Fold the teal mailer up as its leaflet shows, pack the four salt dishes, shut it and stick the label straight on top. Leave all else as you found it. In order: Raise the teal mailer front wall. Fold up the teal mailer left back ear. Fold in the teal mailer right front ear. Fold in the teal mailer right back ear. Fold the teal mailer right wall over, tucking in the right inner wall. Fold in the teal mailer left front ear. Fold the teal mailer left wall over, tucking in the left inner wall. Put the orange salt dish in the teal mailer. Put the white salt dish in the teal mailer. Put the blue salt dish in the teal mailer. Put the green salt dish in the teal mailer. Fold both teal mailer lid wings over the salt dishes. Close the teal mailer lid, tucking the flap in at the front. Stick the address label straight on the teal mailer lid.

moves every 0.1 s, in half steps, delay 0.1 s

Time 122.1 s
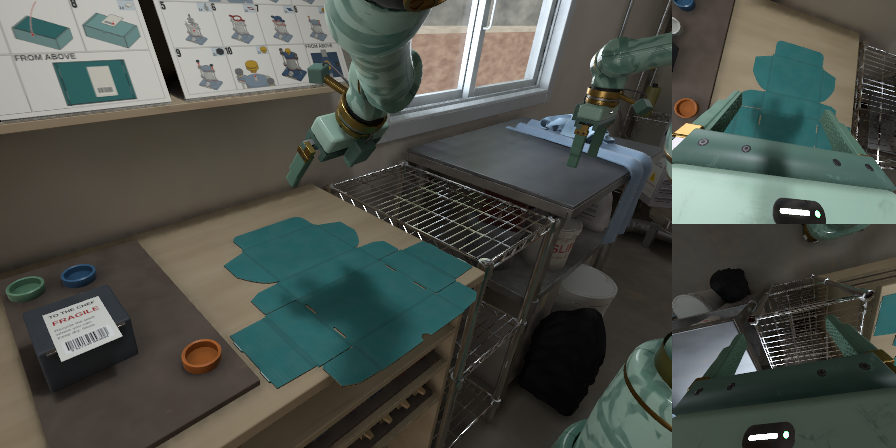C528 R646574486500600500426500433110e697490444 L496561417465579550576493564110e508486324

hold
R497500499
R492500503504496502500
R486500507507490503500
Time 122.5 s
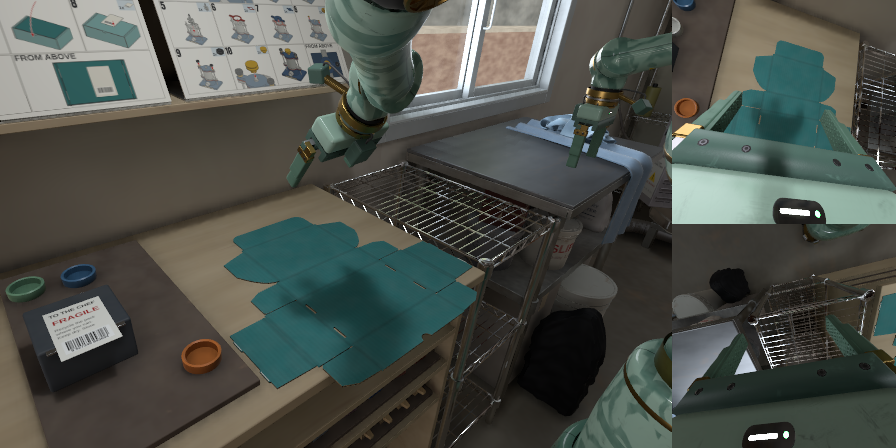C528 R645574486500600501427501432110e697490444 L496561417465579550576493564110e508486324

R476500514511484505500
R464502518516480506500
R454500522522474507500e488506503
R446496524526468509500e486506505
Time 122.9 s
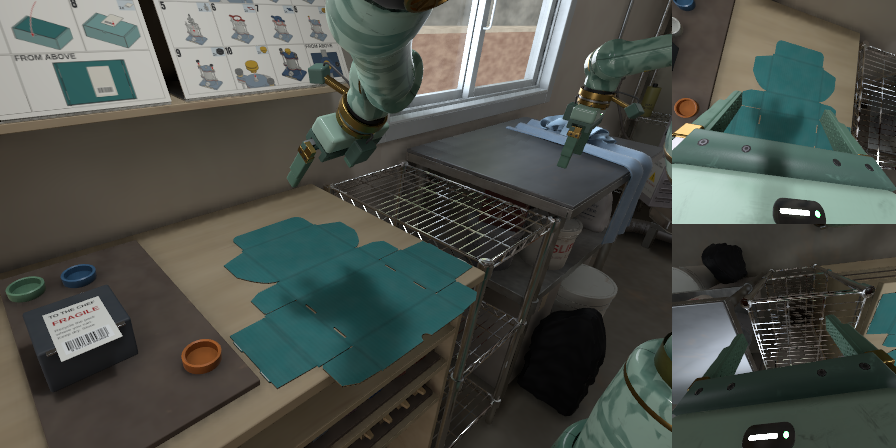C528 R638574490495599513438507422110e694492444 L496561417465579550576493564110e508486324

R434492528528464510500e482510502
R423486529534458511500e477512501
R412480526538452510500e475510502
R399470526541450511500e472510505
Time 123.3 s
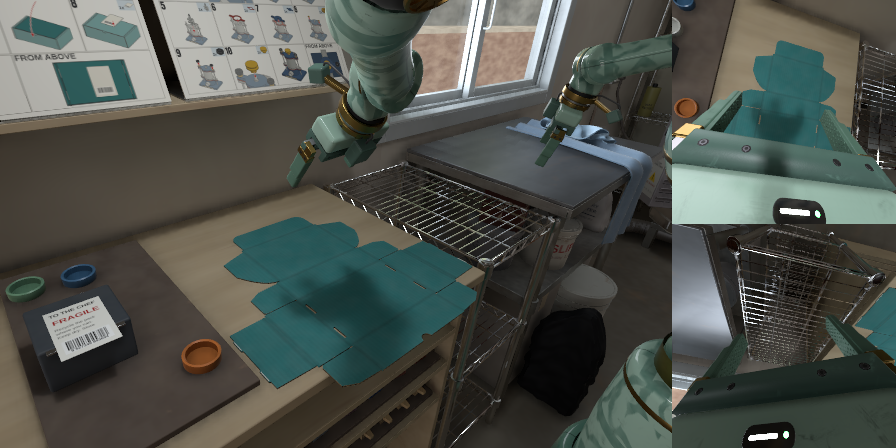C528 R621572497481593533465525410110e689494445 L496561417465579550576493564110e508486324

R391462521547446512500e471512503
R385452516551442511500e470510501
R378444506556440510500e466508504
R377438494557438509500e466506506
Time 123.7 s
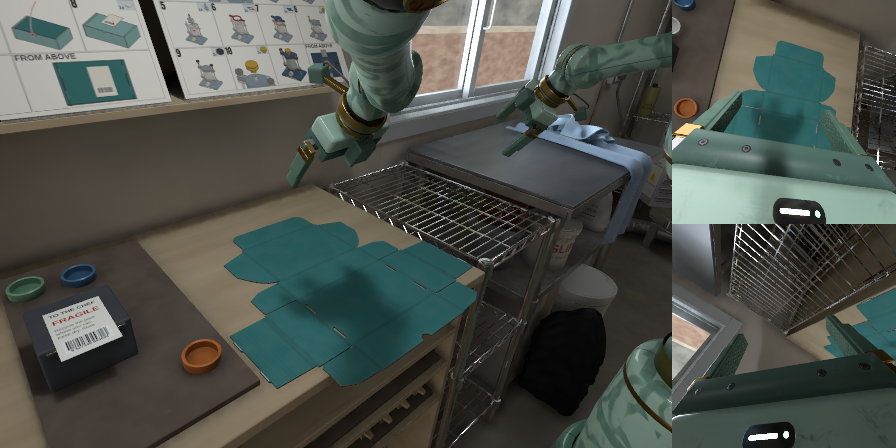C528 R596562501456574551501557418110e682497446 L496561417465579550576493564110e508486324

R376432481561436507500e463506506
R375430466562434506500e461504507
R380430449562434506500e461500507
R384432429564430505500e458498507
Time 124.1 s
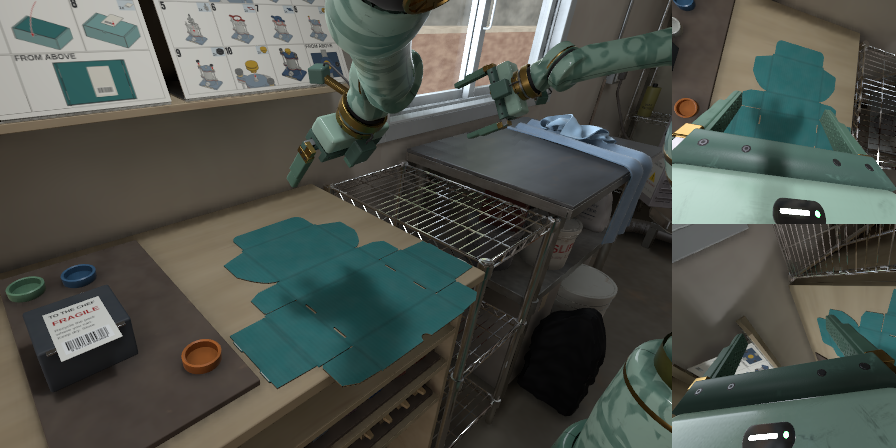C528 R568548494428548550531587461110e673497448 L496561417465579550576493564110e508486324

R389438411567428503500e457496508
R399450395569426501500e457496508
R414462382569424499500e457492508
R430478373569422494500
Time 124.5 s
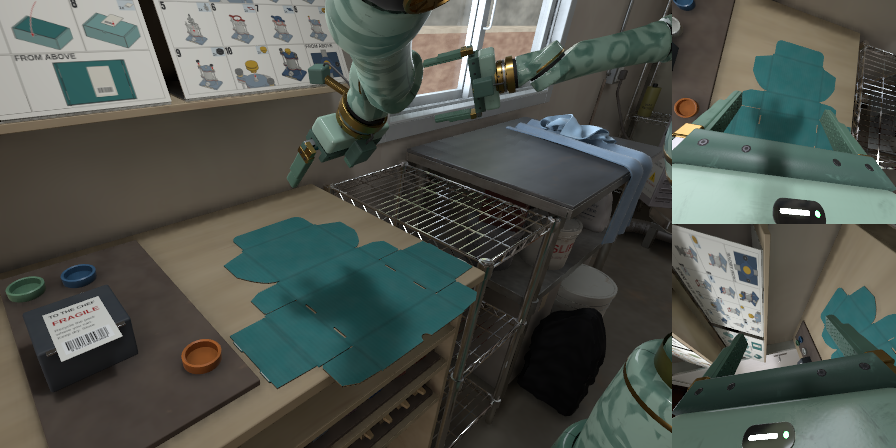C528 R546537472407529523535589529110e663495450 L496561417465579550576493565110e508486324

R446494372569424491500
R466510376571424490500
R484526388570426486500e461486507
R498540402569428484500e460486505
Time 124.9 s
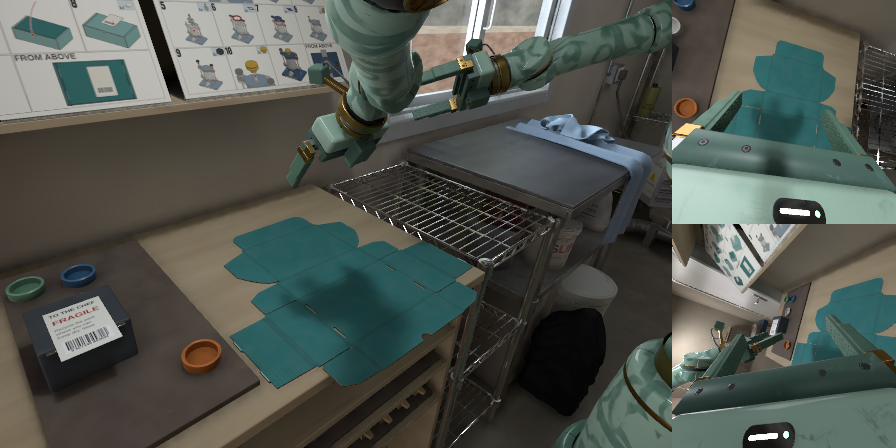C528 R536539446408536485508555583110e654492452 L496561417465579550576493564110e508486324

R509552421571432483500e460482505
R518556442570434481500e460480505
R527558465569440480500e465478505
R530556487566446479500e466478504
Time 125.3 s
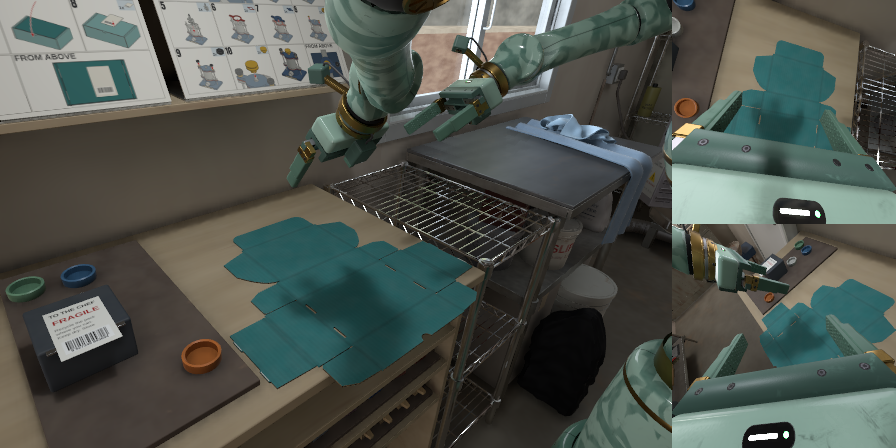C528 R540551433428562469467508594110e646488453 L496561417465579550576493564110e508486324

R529550507564450480500e466478504
R527542522561456480500e468478503
R525534536560460481500e471478503
R519524543556466483500e472480502
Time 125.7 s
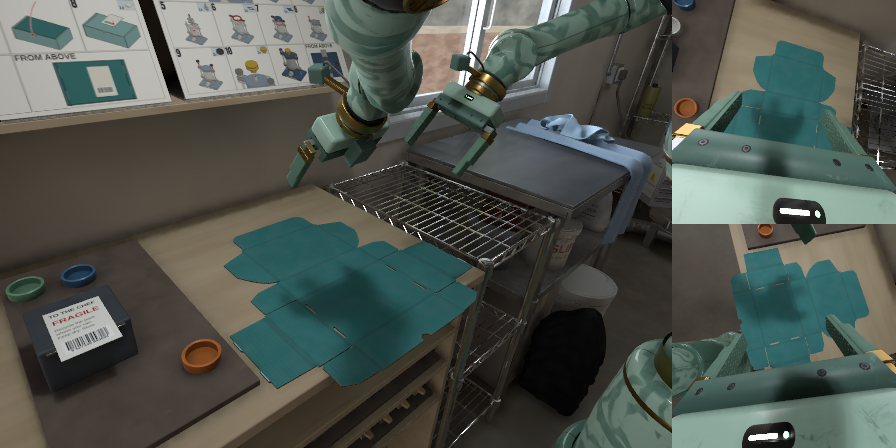C528 R546561437448583482435475572110e639484454 L496561417465579550576493564110e508486324

R515516548552470484500e476480500
R511508548548474485500e477482499
R508504548543478488500e480484499
R507500542536484490500e486486500
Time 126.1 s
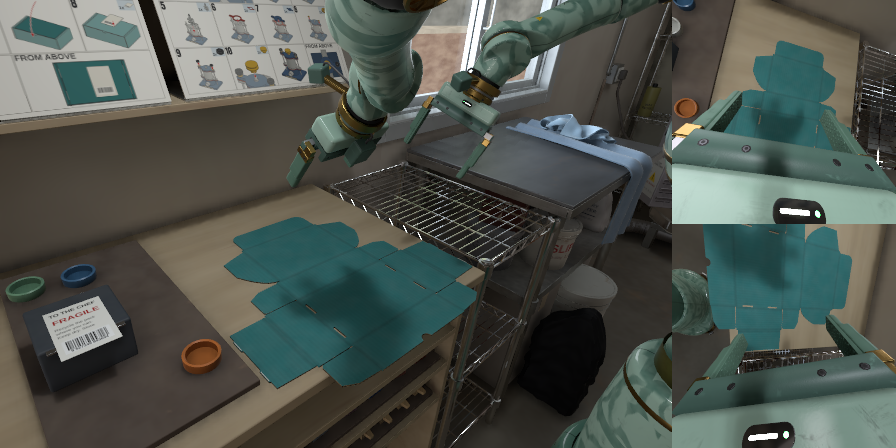C528 R549564448459591505419462544110e634480454 L496561417465579550576493564110e508486324

R503494537532486493500e486488500
R503494529525488495500e491490501
R501492523518492495500e493494500
R500496514512496497500
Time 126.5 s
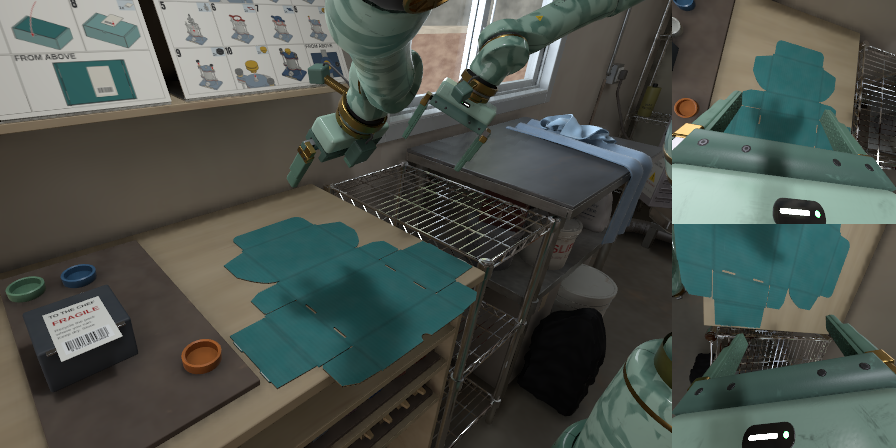C528 R549562455463591519413459528110e632478454 L496561417465579550576493564110e508486324

hold
hold
R502498499
hold
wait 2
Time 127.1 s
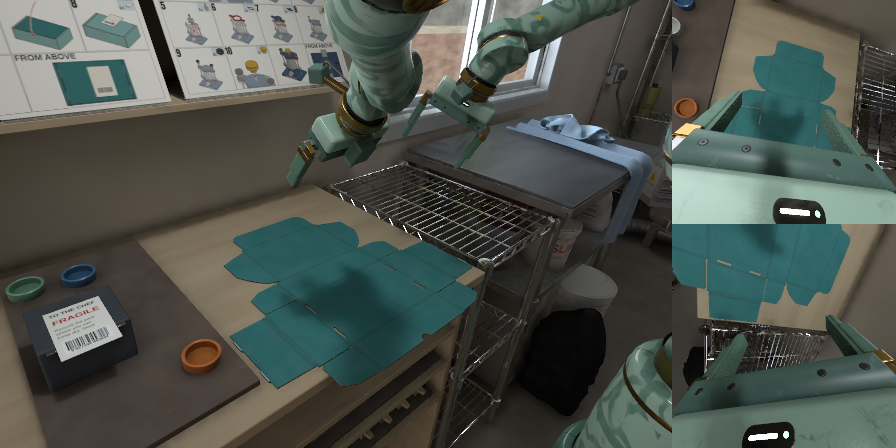C528 R549562456463591521413459527110e632478454 L496561417465579550576493564110e508486324

hold
R500506500 L502504499e505516494
R500516500e500516500 L502516499e513540487
R502528499e500528500 L500528500e517558486
R502538499e499538498 L499538498e518566488
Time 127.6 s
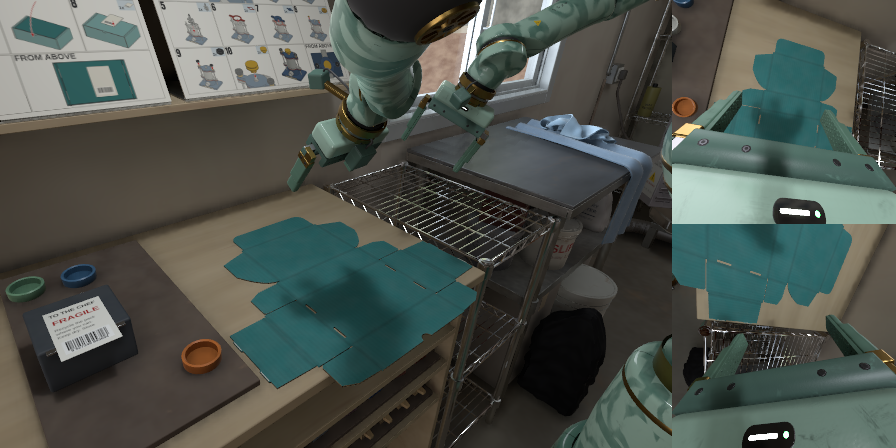C528 R549566456463591521413459527110e632481454 L496565417465579550576493564110e510494322

R500548500e498544497 L499548498e520570491
R499546498e498544497 L500548500e517566493
R501542497e500542500 L502542499e513560494
R500538500e501540502 L500536500e510556493
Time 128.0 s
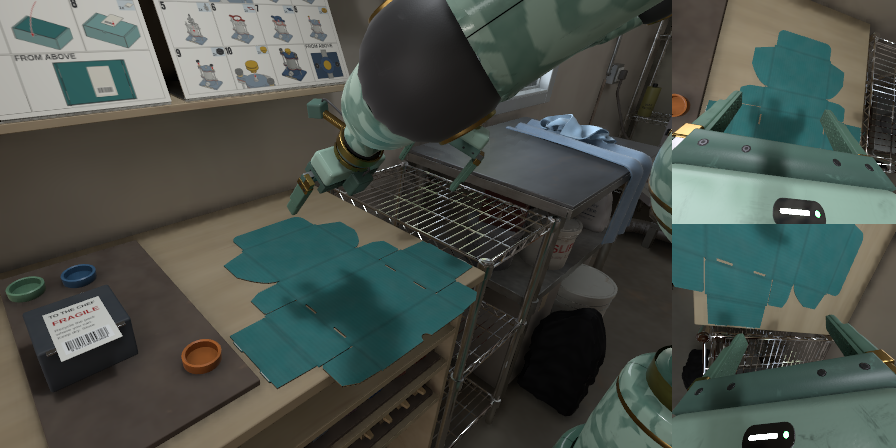C528 R549576455463591521413459527110e631491453 L496575417465579550576493564110e514508321

R500538500e501540502 L502538499e511556495
R500538500e500540500 L502540499e511554495
R502538499e500540500 L500540500e511552498
R502536499e499538503 L500536500e509550496
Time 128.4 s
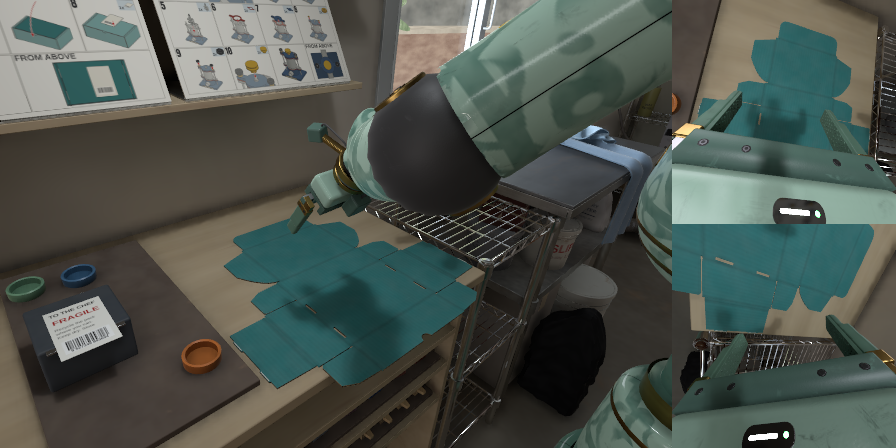C528 R549585456463591521413459527110e631500454 L496585417465579550576493564110e516521320

R500536500e499538503 L500534500e509550496
R500540500e498540501 L502540499e512554497
R502538499e499540503 L502538499e511554498
R502538499e499542503 L500538500e513556498
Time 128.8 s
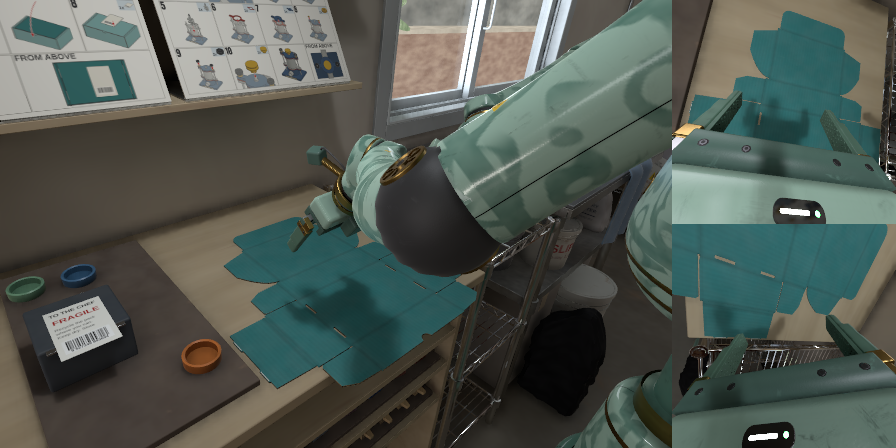C528 R549594456463591521413459527110e631509454 L496593417465579550576493564110e519532319

R500540500e499542503 L502540499e515558497
R500536500e501538504 L500536500e515558497
R502524499e503532508 L500524500e515554497
R502512499e502518506 L502512499e517540496
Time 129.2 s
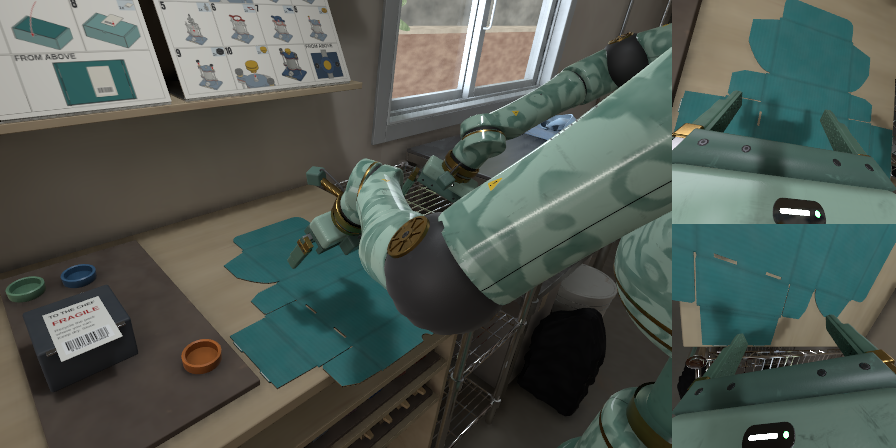C528 R549601455463591521413459527110e631516455 L496600417465579550576493564110e521542318

R500502500e498506501 Le514518500
hold
hold
L500502500
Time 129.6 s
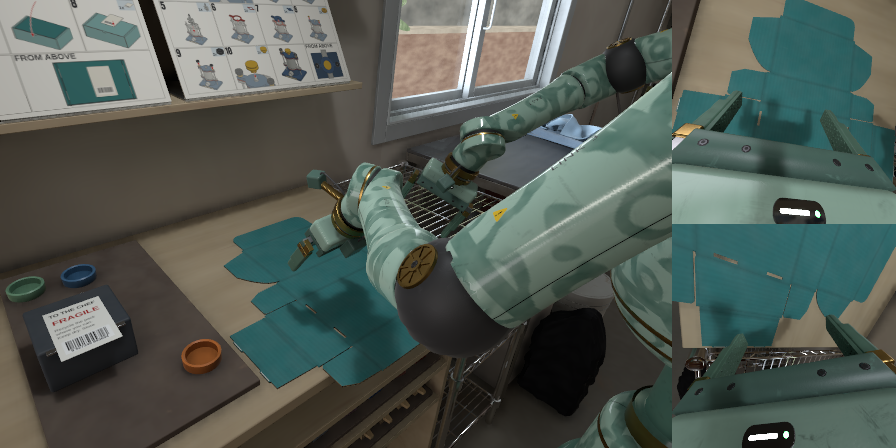C528 R549602455463591521413459527110e632518455 L496601417465579550576493564110e524547318

hold
hold
hold
Re499502503 Le499506498
L500498500
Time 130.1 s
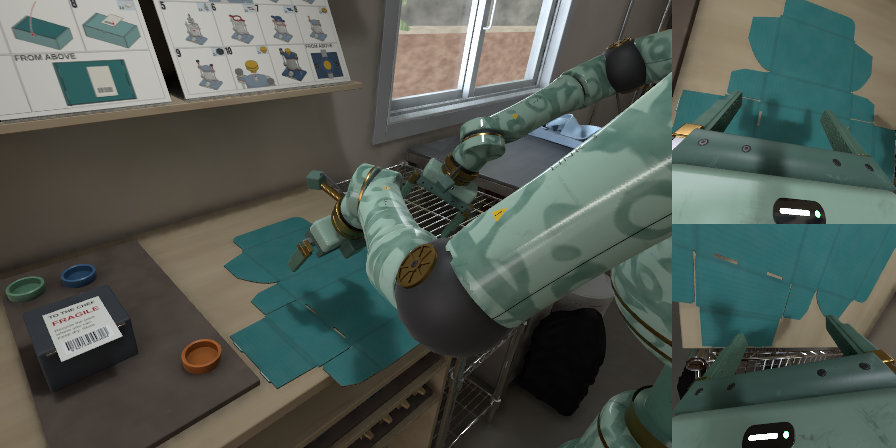C528 R549602455463591521413458527110e632518455 L496601417465579550576493564110e524547318

Re502504506 Le496510498
R500498500e503506508 Le493512497
Re503508508 Le495516496
R500496500e503506508 Le496516498
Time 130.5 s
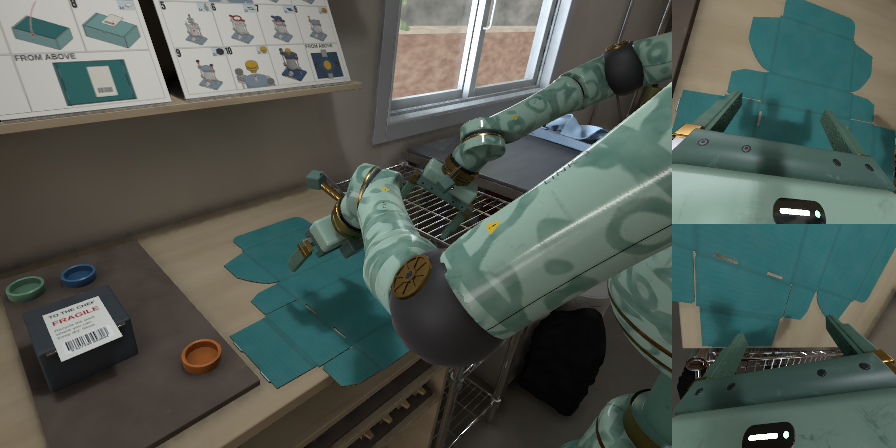C528 R549602456463591521413458527110e632519457 L496601417465579550576493564110e522550317

Re501508509 L502498499e493518497
Re501510509 Le493520497
Re502510511 Le493522497
Re502510511 Le492522498
